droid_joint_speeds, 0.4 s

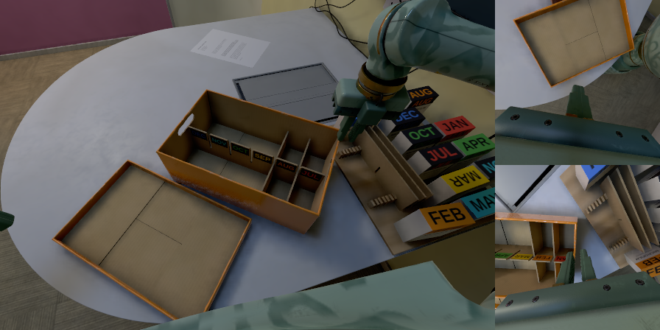R joints 81 64 -70 122 124 -118 115, 424 -286 179, 0 1 -100, -32 -95 -1, 13. L joints 97 88 -82 131 140 -106 4, 338 325 224, -8 -25 -97, -95 -27 14, 0. Torso joints 274. Base. Head -11 57. Camera 161 -14 545, 53 -11 -84, -20 -98 0

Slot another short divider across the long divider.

[-0.29, 0.44, 0.24, -0.16, -0.10, 0.19, -1.39, 0.88, 0.00, 0.00, 0.00, 0.00, 0.00, 0.00, 0.00, 1.00, 0.000, 0.000, 0.000, 0.000, 0.00, 0.00]
